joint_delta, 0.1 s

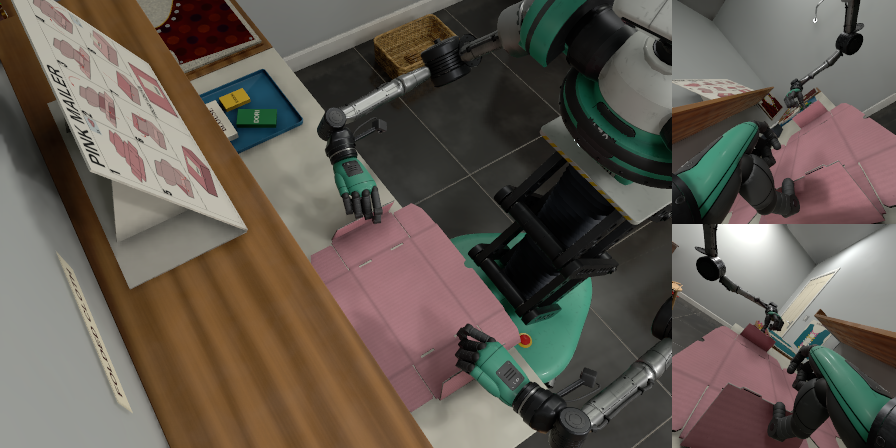R joints 25 38 -16 83 112 -73 -81, 492 -167 886, 12 58 -81, 13 80 59, 29, tips 16 17 107, 16 77 107, 6 44 74, -10 40 66, -22 39 59. L joints 23 25 -2 83 97 -85 -78, 492 164 887, 11 -58 -81, -13 80 -59, 28, tips 16 -17 106, 16 -78 108, 6 -43 74, -10 -40 67, -21 -39 60. Torso joints 274. Base. Camera 876 307 1884, -27 -43 -86, -86 52 1

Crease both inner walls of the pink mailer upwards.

R508517496503487493514501t500499500i500500500m500500500l500500499 L506517497503490493511501t500501500i500500500m500500500r500500500l500500500 B500500500
